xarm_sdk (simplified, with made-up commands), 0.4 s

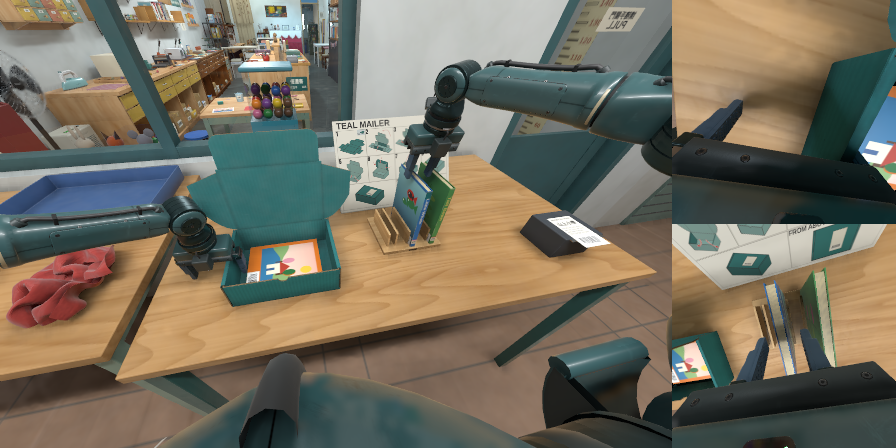R 580 -326 215, 22 1 -98, 0 -100 -1, 45. L 522 209 18, 14 4 -99, -1 -100 -4, 109. Base. Head -11 41. Camera 111 -17 493, 74 -15 -66, -20 -98 0
right.set_servo_cartesian([579.6, -326.5, 214.6, -179.6, -12.5, 0.2])
right.set_gripper_position(350)
left.set_servo_cartesian([521.6, 209.0, 18.5, -177.6, -8.3, -0.7])
left.set_gripper_position(846)
base.move(0.0, 0.0, 0.0)
head.move(-11.4, 41.2)

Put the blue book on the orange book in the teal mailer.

right.set_servo_cartesian([588.6, -326.9, 175.7, -179.6, -12.6, 0.2])
right.set_gripper_position(51)
left.set_servo_cartesian([521.5, 209.1, 15.2, -177.1, -8.2, -0.6])
left.set_gripper_position(848)
head.move(-11.3, 41.2)
